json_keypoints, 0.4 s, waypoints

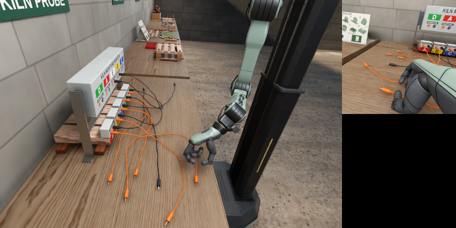R 343 404 46, 6 48 -88, 99 -12 0, 10, tips 22 36 129, 24 77 130, 8 52 89, -13 49 80. Base. Camera 491 939 622, -3 -85 -53, -100 0 6
{"arm": {"points": [336.3, 347.1, 151.4, 328.7, 406.3, 46.2, 358.2, 402.6, 46.2], "thumb": [22.3, 35.7, 129.0], "index": [23.7, 77.1, 130.5], "middle": [7.5, 51.9, 89.0], "ring": [-13.4, 48.8, 79.9]}, "base": [0.0, 0.0, 0.000]}

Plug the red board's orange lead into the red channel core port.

{"arm": {"points": [344.4, 384.0, 112.0, 335.3, 443.5, 7.1, 364.9, 440.5, 7.0], "thumb": [22.3, 35.8, 129.0], "index": [23.6, 75.9, 130.4], "middle": [7.5, 52.0, 89.2], "ring": [-13.4, 48.8, 80.0]}, "base": [0.1, 0.0, 0.000]}
